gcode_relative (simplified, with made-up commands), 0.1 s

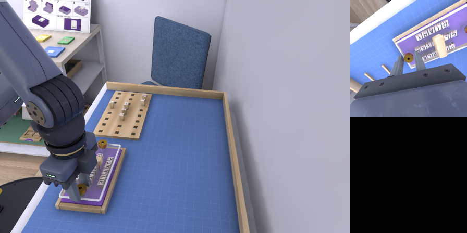R 481 -192 66, 0 0 -100, 18 98 0, 30. Base. Camera 689 -509 518, -4 80 -60, 100 8 5

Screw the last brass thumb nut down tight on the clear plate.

G91 G1 X0.0 Y0.0 Z0.0 A0.0 B0.1 C12.5 S30.2
